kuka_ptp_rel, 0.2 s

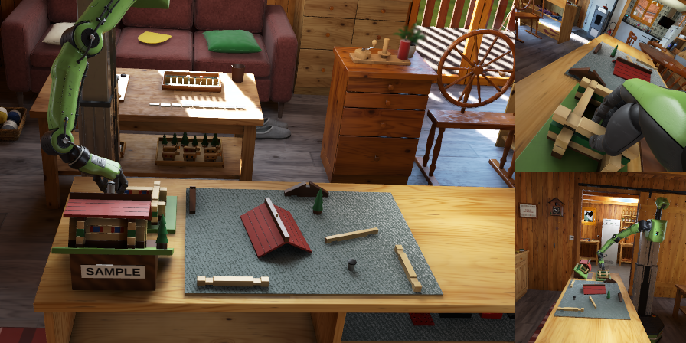R joints -52 48 35 66 55, -8 -559 84, 13 19 -97, 99 -2 13, 14, tips 15 32 124, 24 61 125, 6 61 125, -10 43 56. Torso joints 888. Base. Camera 193 -2123 1036, 11 87 -49, 99 -9 8

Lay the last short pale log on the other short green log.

PTP_REL {A1 -0.09, A2 -0.05, A3 0.79, A4 -1.35, A5 -0.27}
GRIP(0.2)
